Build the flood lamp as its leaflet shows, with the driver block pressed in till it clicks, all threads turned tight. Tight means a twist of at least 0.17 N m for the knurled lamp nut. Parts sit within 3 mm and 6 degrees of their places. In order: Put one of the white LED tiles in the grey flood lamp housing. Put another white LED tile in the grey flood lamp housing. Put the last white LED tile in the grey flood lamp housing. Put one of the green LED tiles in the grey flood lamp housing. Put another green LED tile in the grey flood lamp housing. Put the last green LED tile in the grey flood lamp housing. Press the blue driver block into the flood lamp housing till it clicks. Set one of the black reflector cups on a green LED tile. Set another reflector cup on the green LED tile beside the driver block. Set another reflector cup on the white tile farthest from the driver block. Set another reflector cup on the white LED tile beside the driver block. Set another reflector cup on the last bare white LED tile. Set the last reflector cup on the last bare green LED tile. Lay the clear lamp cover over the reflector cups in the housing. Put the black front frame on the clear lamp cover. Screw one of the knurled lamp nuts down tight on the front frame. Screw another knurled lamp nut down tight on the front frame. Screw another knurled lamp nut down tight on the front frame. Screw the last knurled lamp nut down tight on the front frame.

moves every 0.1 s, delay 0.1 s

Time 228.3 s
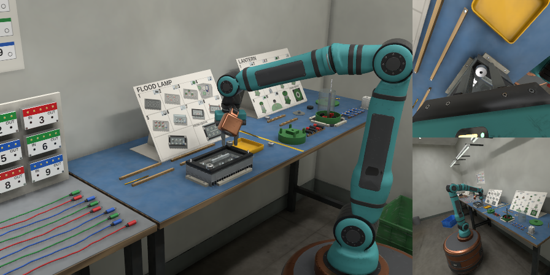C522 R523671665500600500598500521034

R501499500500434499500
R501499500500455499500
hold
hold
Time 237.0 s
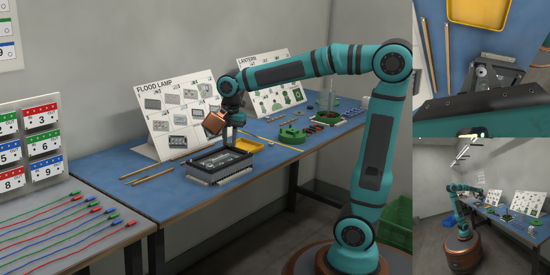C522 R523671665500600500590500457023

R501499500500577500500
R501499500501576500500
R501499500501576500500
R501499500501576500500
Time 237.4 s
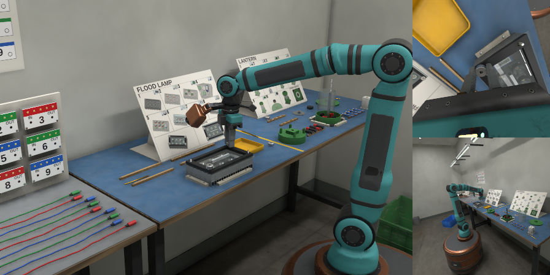C522 R523671665500600500530500404023

R501499500501577500500
R501499500501577500500
R501499500501577500500
R501499500501577500500
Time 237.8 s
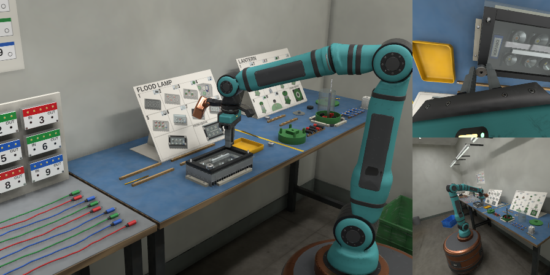C522 R523671665500600500451500413023

R501499500501577500500
R501499500500577500500
R501499500500576500500
R501499500500576500500
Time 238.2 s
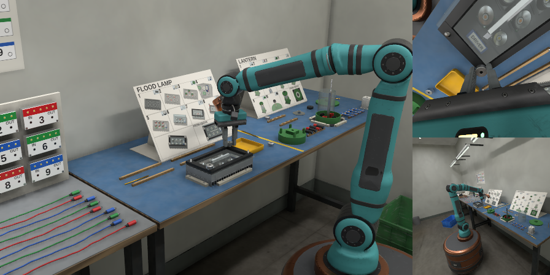C522 R523671665499600500403500477023

R501499500500576500500
R501499500500577500500
R501499500500577500500
R501499500500577500500
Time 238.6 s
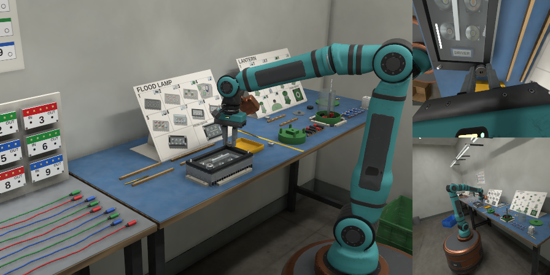C522 R523671665500600500416500555023

R501499500500577500500
R501499500500577500500
R501499500500566500500
R501499500500545501500
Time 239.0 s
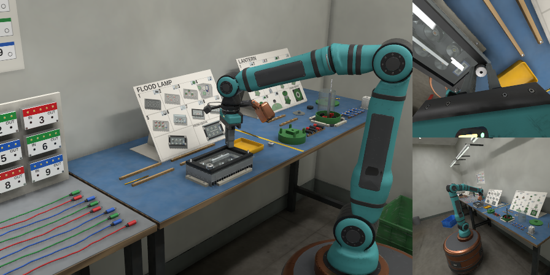C522 R523671665500600500483500599023

hold
hold
hold
hold
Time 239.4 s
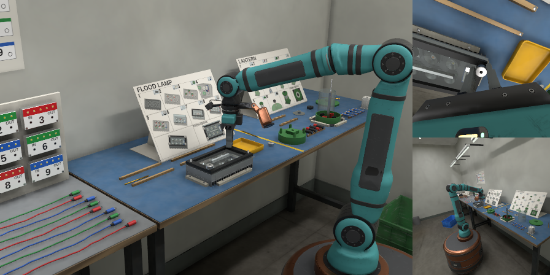C522 R523671665500600500522500598023

R501499500500500500500
R501499500500490500510
R501499500500469500500
R501499500500447500500
R501499500500432500500
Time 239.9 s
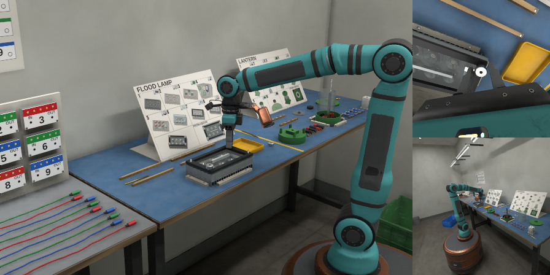C522 R523671665500600500514500599033

R501499499500426500500
R500499499500425500500
R500498499501424500500
R500498500501424500500
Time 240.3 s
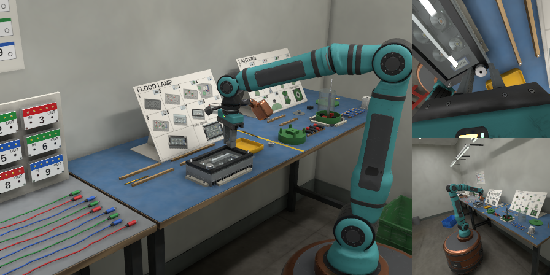C522 R523671665500600500443500582033

R501499500501424500500
R501499500500424500500
R501499500500424500500
R501499500500424500500
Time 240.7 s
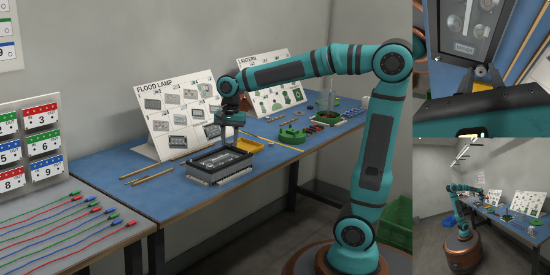C522 R523671665500600500401500516033

R501499499500424501500
R501499499500424501500
R501499499500424501500
R501499500500424500500
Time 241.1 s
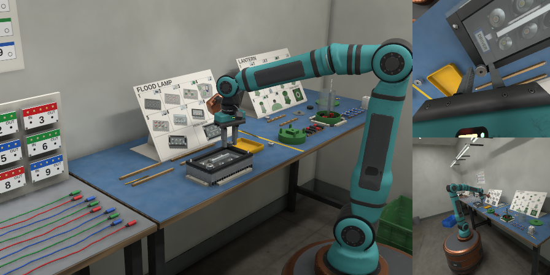C522 R523671665501600500415501447033

R501499500500434500500
R501499500500455500500
hold
hold
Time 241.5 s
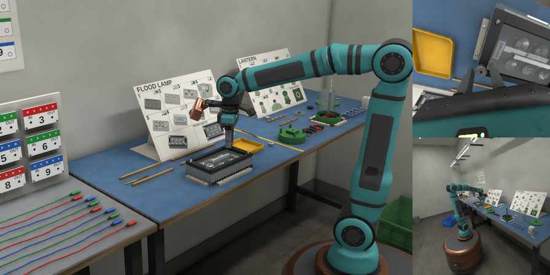C522 R523671665500600501481501402033

hold
hold
hold
R501499500500521500466
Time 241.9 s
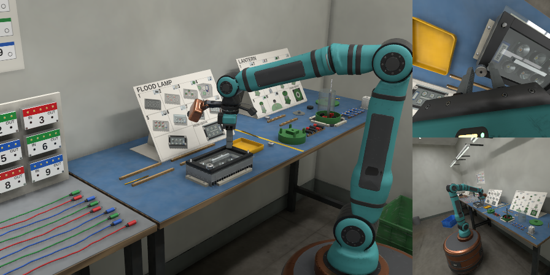C522 R523671665500600500488500401033

R501499500500542500500
R501499500500561500500
R501499500500569501500
R501499500500571501500
